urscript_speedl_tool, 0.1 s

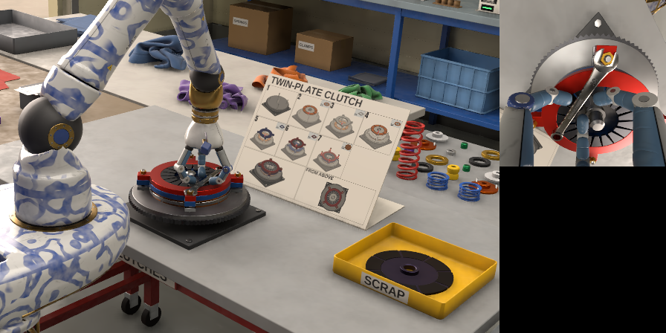R -69 717 1672, -1 100 0, -91 -1 42, 35, tips 0 -26 133, 22 12 132, -22 13 133. Base. Camera 822, 2 37 93, 100 -6 0

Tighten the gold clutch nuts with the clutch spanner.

speedl(in_tool([-0.018, 0.005, 0.011, 0.00, 0.00, -0.04]), a=5)
rq_move(192)
set_thumb([0.000, 0.000, 0.000])
set_index([0.000, 0.000, 0.000])
set_middle([0.000, 0.000, 0.000])
set_base([0.000, 0.000, 0.00])
